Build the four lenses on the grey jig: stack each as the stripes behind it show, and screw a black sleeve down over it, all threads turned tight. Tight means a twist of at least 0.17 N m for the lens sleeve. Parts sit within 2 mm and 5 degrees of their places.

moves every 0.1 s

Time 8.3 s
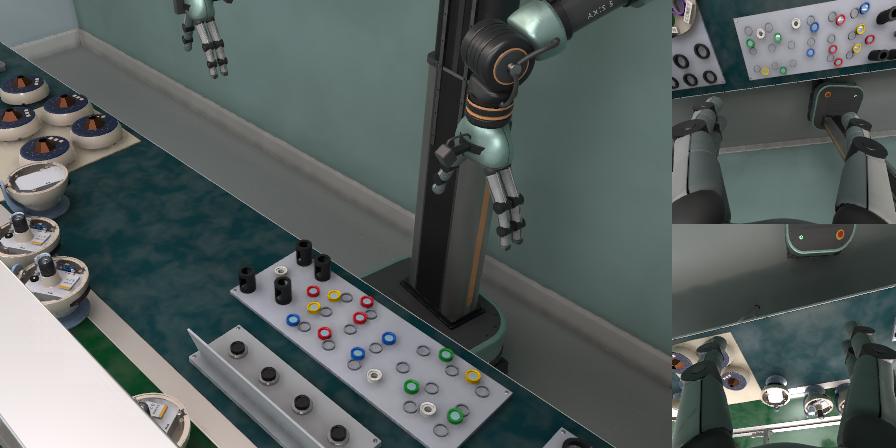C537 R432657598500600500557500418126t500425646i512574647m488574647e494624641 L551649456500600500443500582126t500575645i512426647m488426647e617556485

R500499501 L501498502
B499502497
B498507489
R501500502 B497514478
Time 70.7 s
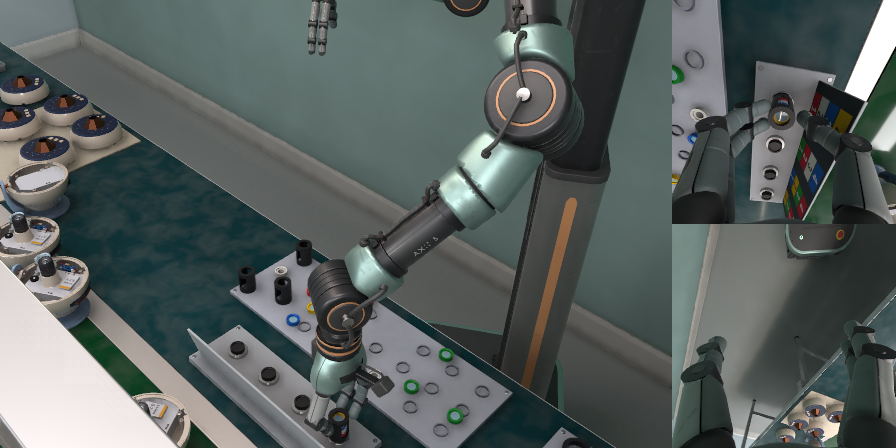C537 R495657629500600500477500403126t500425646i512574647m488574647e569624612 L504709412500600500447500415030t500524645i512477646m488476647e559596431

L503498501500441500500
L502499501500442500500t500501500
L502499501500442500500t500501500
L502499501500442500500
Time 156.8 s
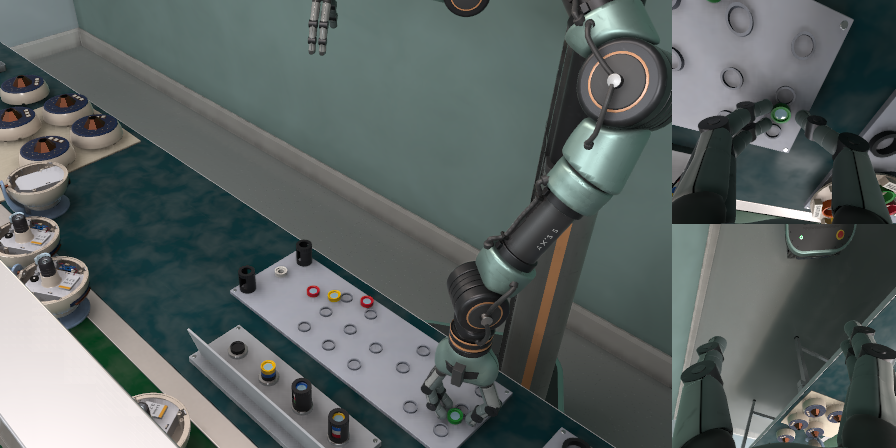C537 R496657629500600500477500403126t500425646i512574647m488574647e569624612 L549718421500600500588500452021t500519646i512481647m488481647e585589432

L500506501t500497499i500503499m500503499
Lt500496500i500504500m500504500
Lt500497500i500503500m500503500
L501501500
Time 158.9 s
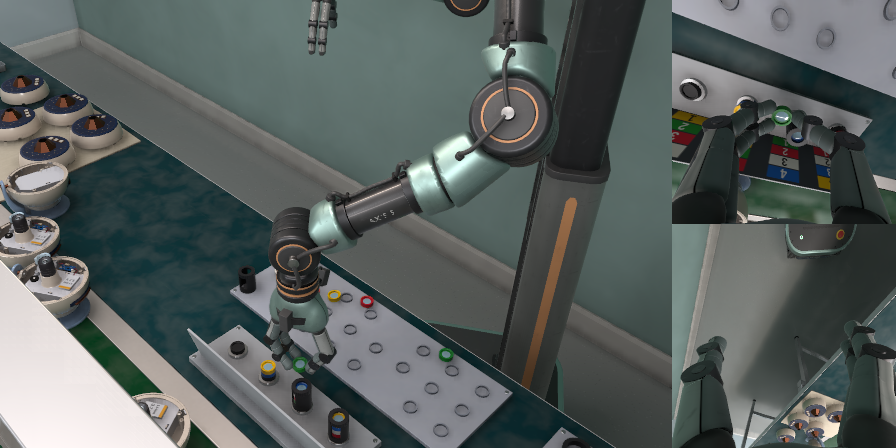C537 R495657629500600500477500403126t500425646i512574647m488574647e569624612 L487707437501600500588500452016t500517645i512484646m488483647e556605439

L457505513
L473503508
L489501504
hold
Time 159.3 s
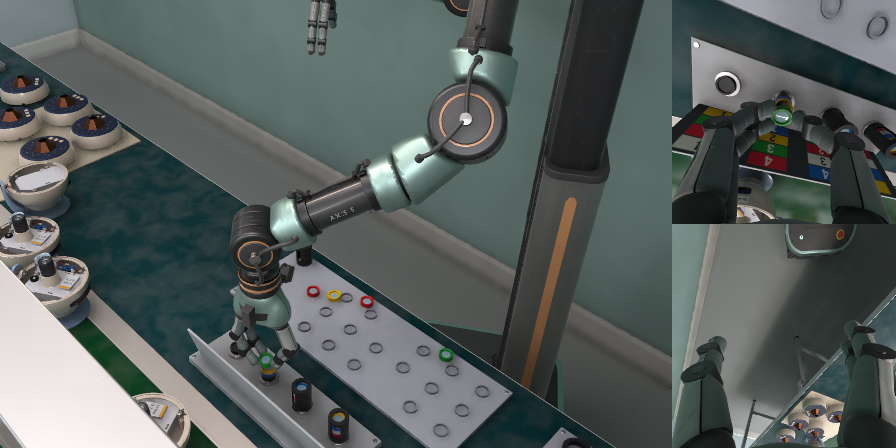C537 R495657629500600500477500403126t500425646i512574647m488574647e569624612 L476709440501600500588499452016t500517645i512484646m488483647e545611448

L502499500
L501499500
hold
hold
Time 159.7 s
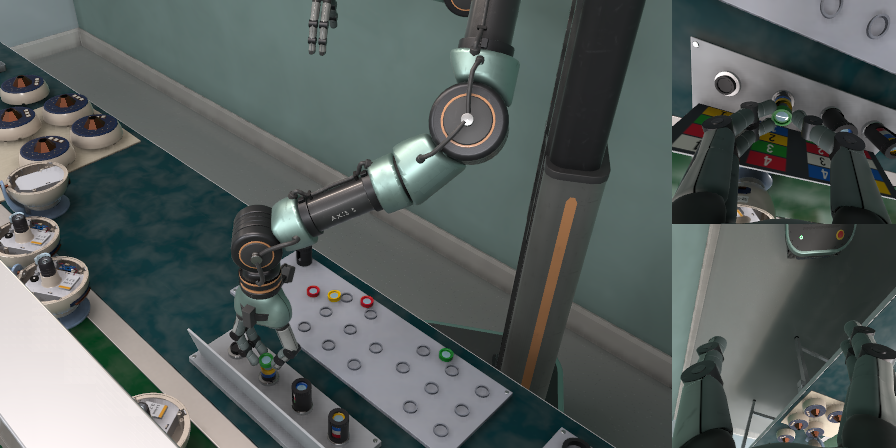C537 R496657629500600500477500403126t500425646i512574647m488574647e569624612 L476709439500600500588500452016t500517645i512484646m488483647e545611448

hold
hold
hold
hold
L501499500
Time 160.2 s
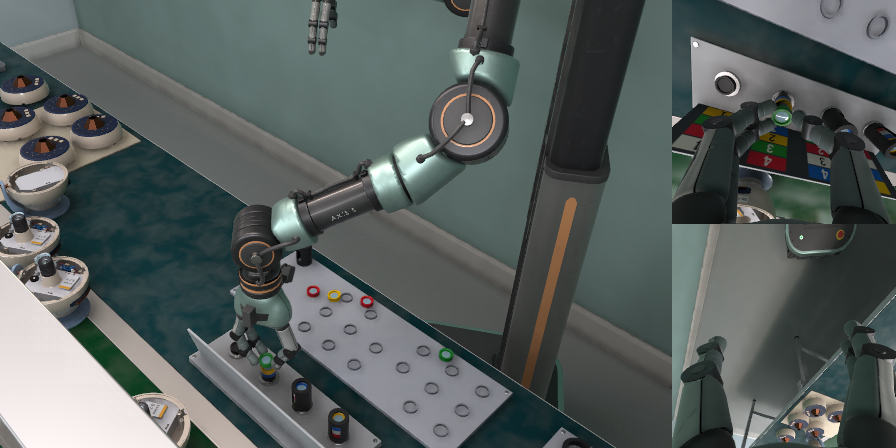C537 R496657629500600500477500403126t500425646i512574647m488574647e569624612 L476709439500600500588500452016t500517645i512484646m488483647e545611448

L501499499
hold
hold
hold
L503500502497500503500
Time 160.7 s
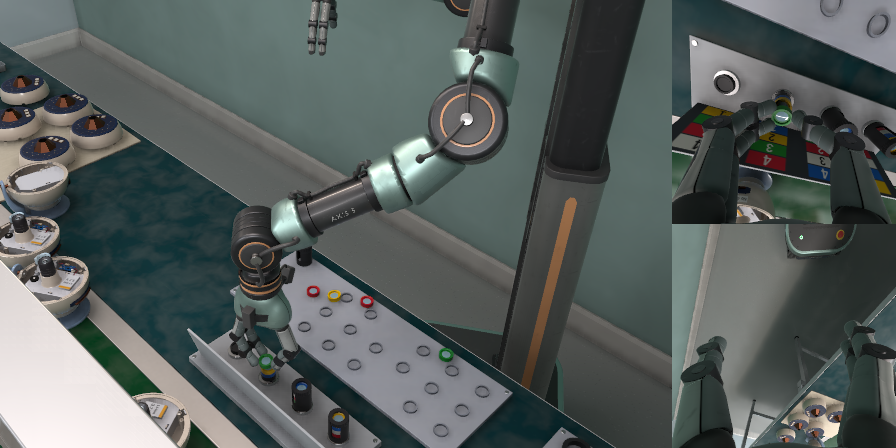C537 R495657629500600500477500403126t500425646i512574647m488574647e569624612 L476709439500600500588500452016t500517645i512484646m488483647e545611448

L504501503494500505500
L504503503492500506500
L502503502493500506500
L502503502496500504500
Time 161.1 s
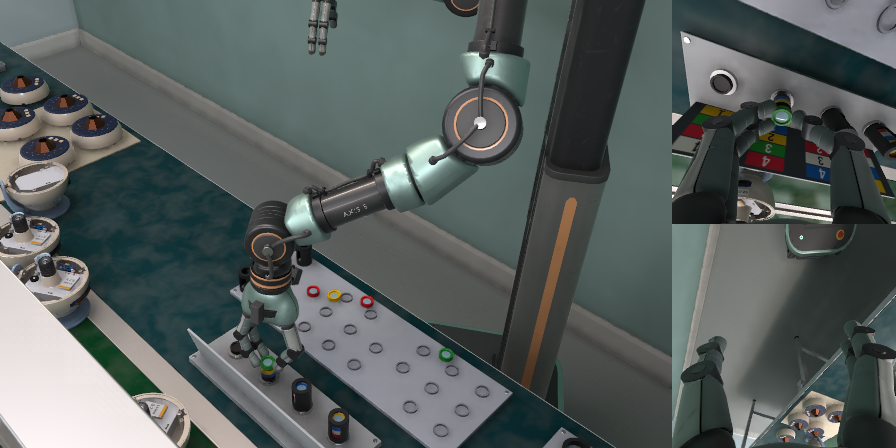C537 R496657629500600500477500403126t500425646i512574647m488574647e569624612 L477710440493599491587502452016t500517645i512484646m488483647e550612449

L501503501
hold
L500501500i500501500m500503499
L501500501
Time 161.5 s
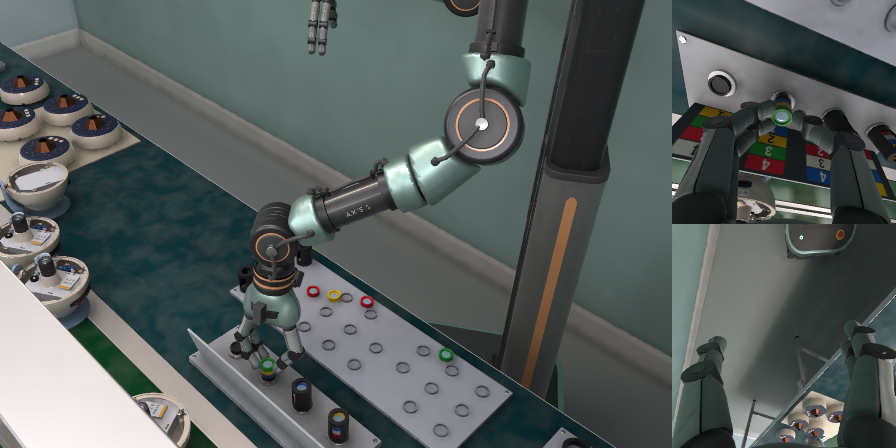C537 R495657629500600500477500403126t500425646i512574647m488574647e569624612 L477712440492599490587502452016t500517645i512484646m488483647e550613450

hold
hold
hold
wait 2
L501499500500499500500t500499500i500501500m500501500
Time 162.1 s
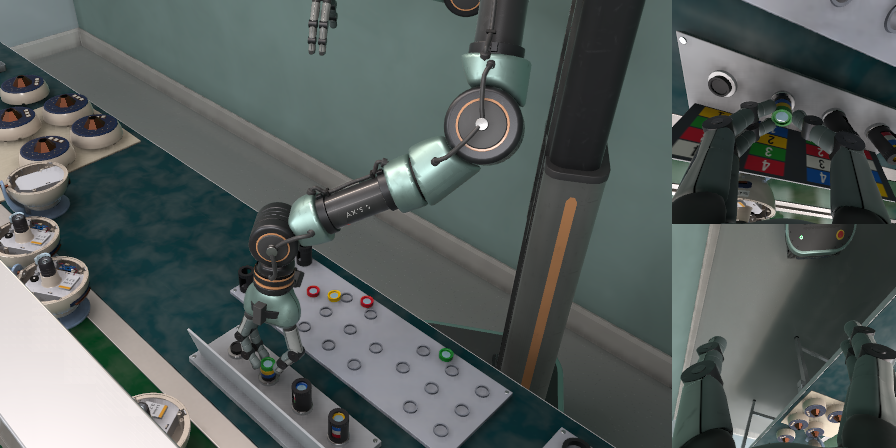C537 R496657629500600500477500403126t500425646i512574647m488574647e569624612 L477712440492599490587502452016t500517645i512483646m488483646e550613450

L501499500500498500500t500499500i500500501m500500501
Lt500502500i500498500m500498500
Lt500503500i500497500m500497500
Lt500505500i500496500m500496500
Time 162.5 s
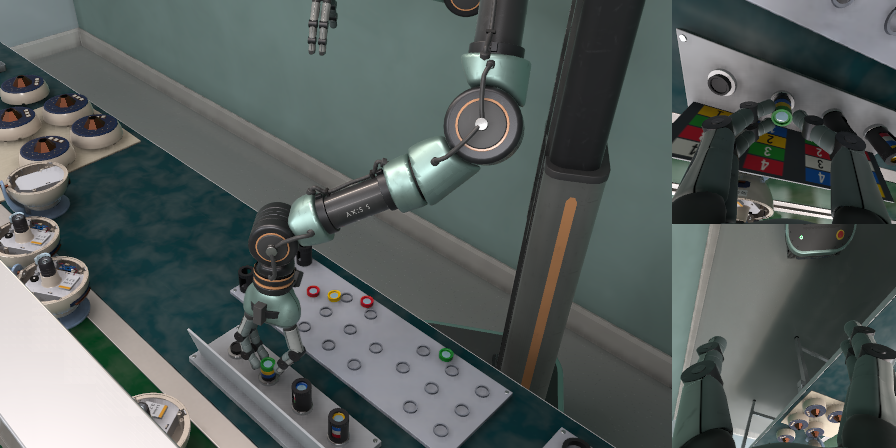C537 R496657629500600500477500403126t500425646i512574647m488574647e569624612 L477712440492599489588502453019t500518645i512482647m488482647e550613450

L501498500t500508500i500492500m500492500
L501495500t500508500i500493500
L502491501501500499500
L506485506502499499500i500497500
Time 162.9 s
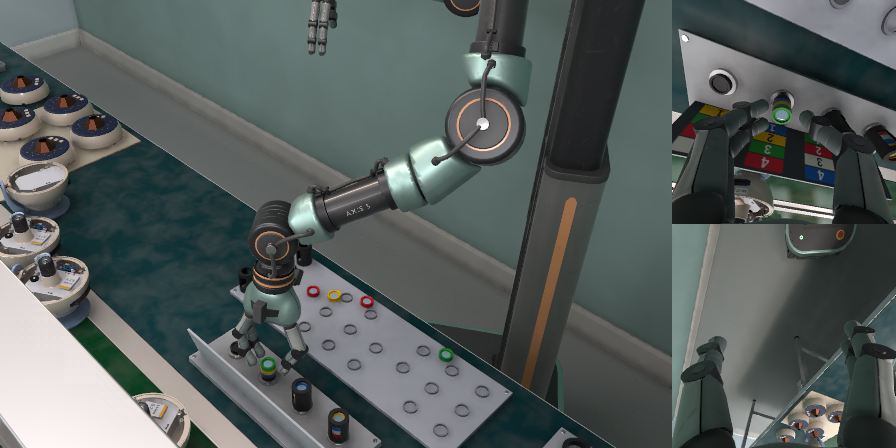C537 R495657629500600500477500403126t500425646i512574647m488574647e569624612 L477710440492599490588502453035t500527645i512475647m488475647e551612449

L513481513502498499500
L525484526501497499500m500499500
L536489537501496499500
L543496545502494499500
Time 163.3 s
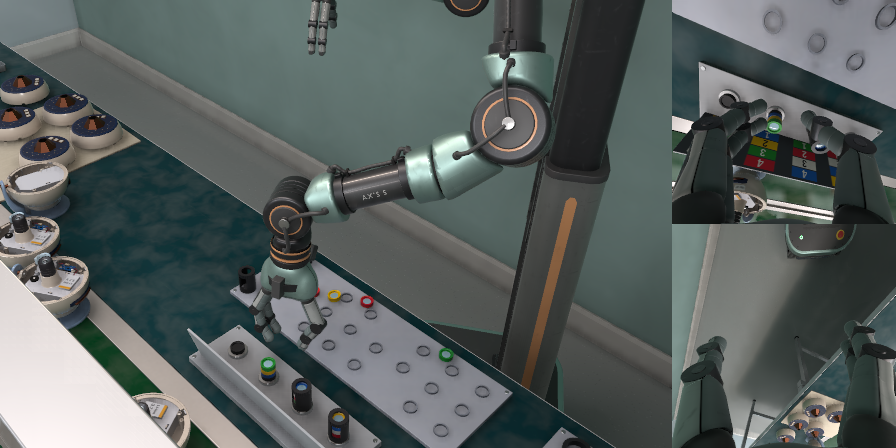C537 R495657629500600500477500403126t500425646i512574647m488574647e569624612 L486704449494599492590502457037t500528645i512474647m488474647e560610446

L545501547502494499500
L544508547502494498500
L544514547502494498500
L543520546502494499500
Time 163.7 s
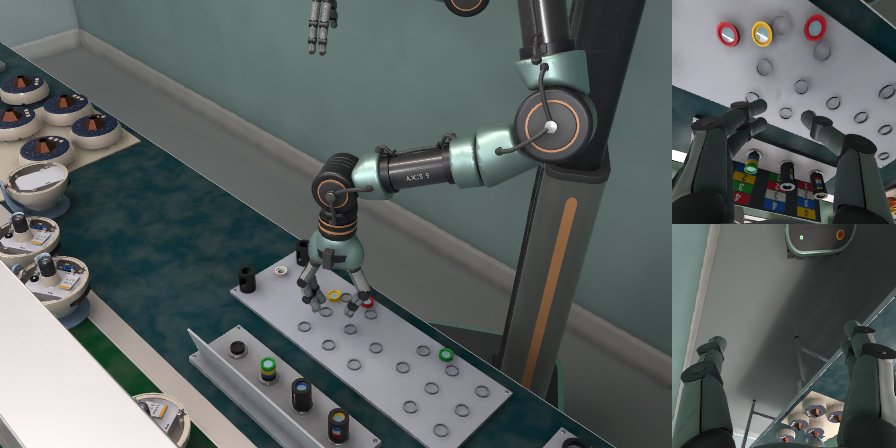C537 R496657629500600500477500403126t500425646i512574647m488574647e569624612 L504708469497600494594501465037t500528645i512474647m488473647e576614456

L539521541502495499500
L530516531502496499500
L521511521502497499500
L510505509502499499500
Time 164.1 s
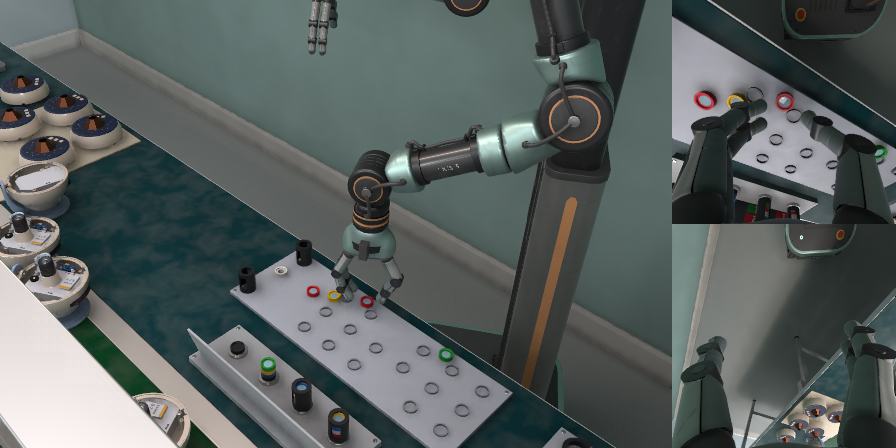C537 R496657629500600500477500403126t500425646i512574647m488574647e569624612 L517714483498600496596501471037t500528645i512474647m488473647e585617469

L504502502502500499500
L500500499502500499500
L500499499502500499500
hold
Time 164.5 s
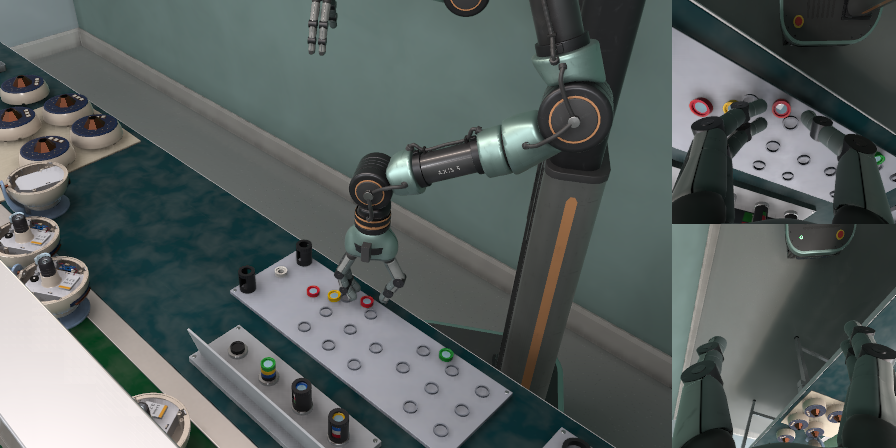C537 R495657629500600500477500403126t500425646i512574647m488574647e569624612 L517715483500600499596500471037t500528645i512474647m488473647e584616469

hold
hold
L501506500t500492500i500509500m500509500
L500512500t500488500i500512500m500512500
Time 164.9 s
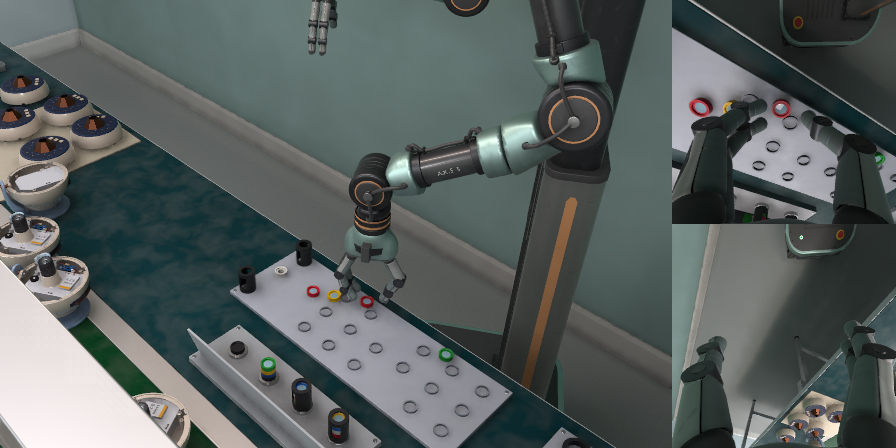C537 R496657629500600500477500403126t500425646i512574647m488574647e569624612 L517716483500600499596500471035t500527645i512475647m488474647e584617469

L500511501t500491500i500508500m500509500
L500506500t500497499i500503499m500503499
Lt500497500i500503500m500503500
Lt500497499m500502499
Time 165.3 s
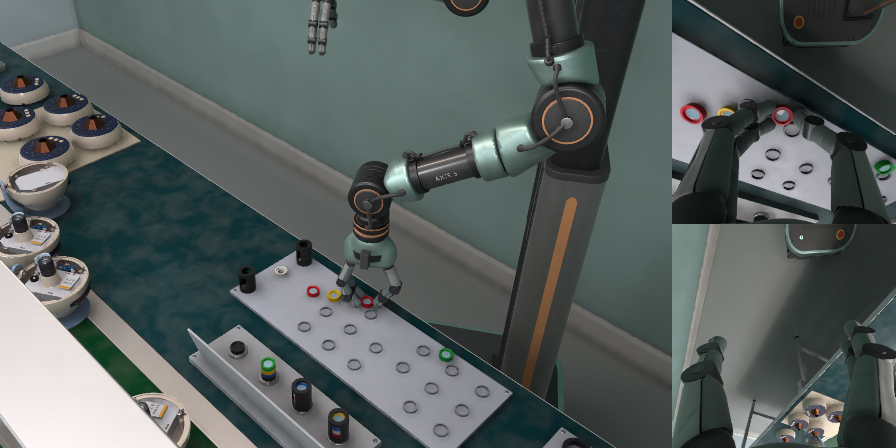C537 R496657629500600500477500403126t500425646i512574647m488574647e569624612 L517719484500600500596500471018t500518645i512483646m488483646e583618470

Li500502500m500502500
L502501499i500502499
hold
L502500499
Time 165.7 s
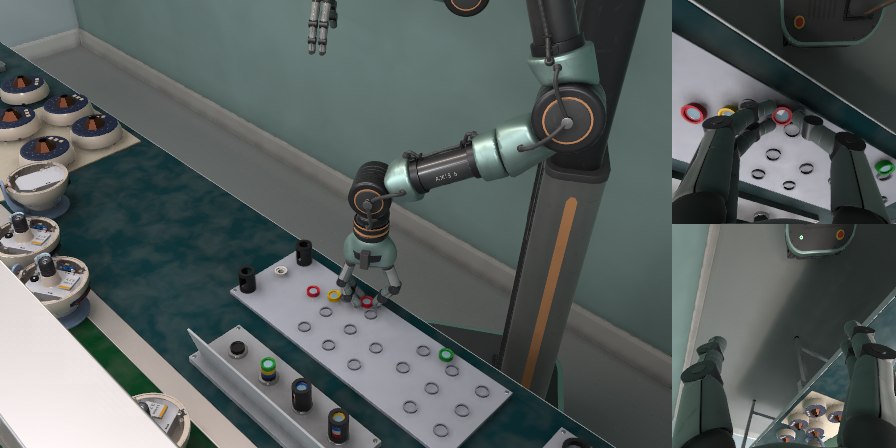C537 R496657629500600500477500403126t500425646i512574647m488574647e569624612 L517719484500600500596500471016t500517645i512484646m488484646e583618470

L502496499
L501492499
L495484494
L488478486
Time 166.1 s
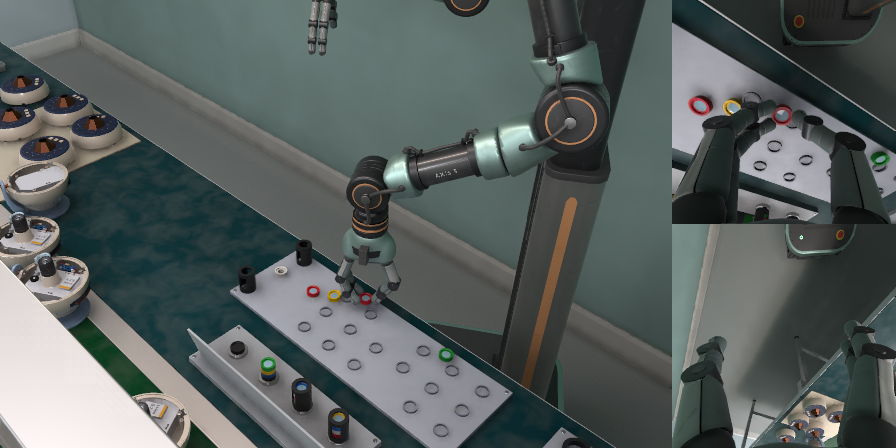C537 R496657629500600500477500403126t500425646i512574647m488574647e569624612 L516715482500600499596500471016t500517645i512484646m488484647e583617468

L476474474
L466474463
L458478455
L457486453
